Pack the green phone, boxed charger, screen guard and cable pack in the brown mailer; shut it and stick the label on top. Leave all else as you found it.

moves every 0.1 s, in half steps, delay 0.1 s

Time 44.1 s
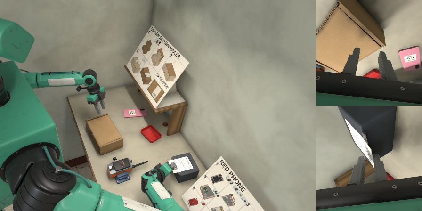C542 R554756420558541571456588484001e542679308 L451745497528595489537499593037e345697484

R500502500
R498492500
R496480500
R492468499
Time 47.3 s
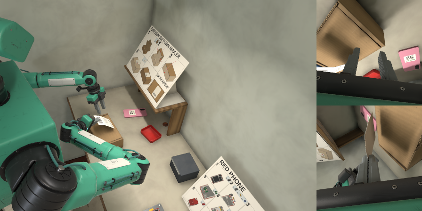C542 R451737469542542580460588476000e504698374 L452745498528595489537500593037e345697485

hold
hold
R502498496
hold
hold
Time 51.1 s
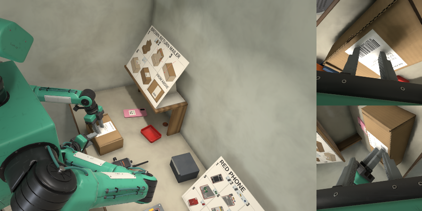C542 R451739440542542581459588476050e511703359 L453756471528595489537500593037e345706476

L502434506e507488515
L503416510500500500513e514484521
L505412518
L508418523500500502509
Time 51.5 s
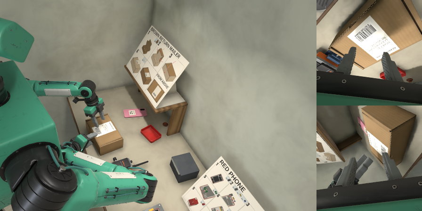C542 R451739440542542581460588476050e511703359 L454739474528595489537500593051e347702481

L508434521
L505454516
L503476508
hold
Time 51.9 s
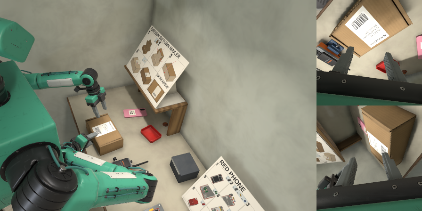C542 R451739440542542581459588476050e511703359 L455729478527595489537500593060e350698485

hold
L500498496
hold
hold
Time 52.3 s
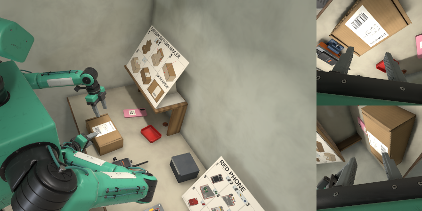C542 R451739440542542581459588476050e511703359 L455729478527595489537500593060e350699485

hold
L500498496
hold
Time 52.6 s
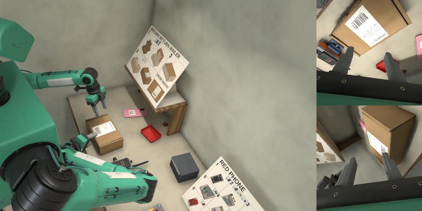C542 R451739440542542581459588476050e511703359 L455729478527595489537500593060e350699485

hold
hold
hold
hold
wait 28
done
